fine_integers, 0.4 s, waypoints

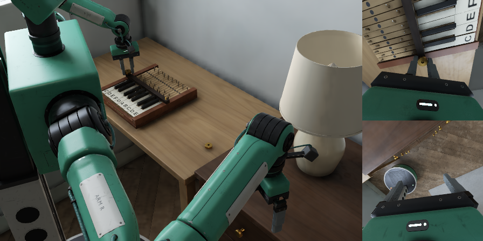R 415 -479 1058, 0 0 -100, 0 -100 0, 110. L 337 553 855, 0 -1 -100, -100 7 0, 26. Base. Camera 61 -1060 1824, 23 76 -61, 94 -33 -5
41533,-47901,105841,-31414,-10,40,11000,33701,55292,85470,21400,-22943,102,2568,0,0,0

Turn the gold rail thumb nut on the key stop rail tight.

41560,-47899,105810,-31406,-10,45,11000,33788,55290,85502,9497,-29956,86,1680,3,1,0
